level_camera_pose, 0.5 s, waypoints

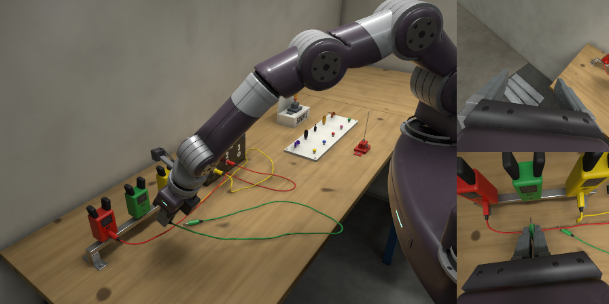R -154 541 660, -40 87 27, 53 -2 85, 10. L 28 390 158, -84 54 1, 1 0 100, 94. Base. Camera 622, -1 49 87, 100 2 0
R461635415460587527553498585010 L507598290416554501501500600094 B500500500

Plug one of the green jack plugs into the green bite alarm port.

R459637416460586530560500580000 L507597290415553501501500600094
